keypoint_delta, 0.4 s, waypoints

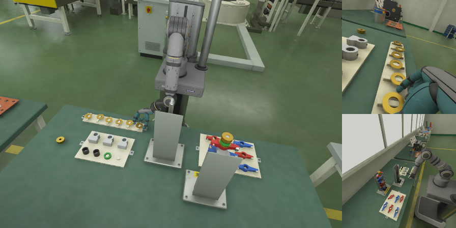R -97 701 685, -25 88 -40, -87 -3 49, 30, tips 13 10 105, 13 68 106, 5 37 62. Base. Camera 721, 7 66 75, 100 -10 0

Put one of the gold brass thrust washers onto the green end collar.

R501500501496500502504501497t500504500i500495500m500500499 B500500500
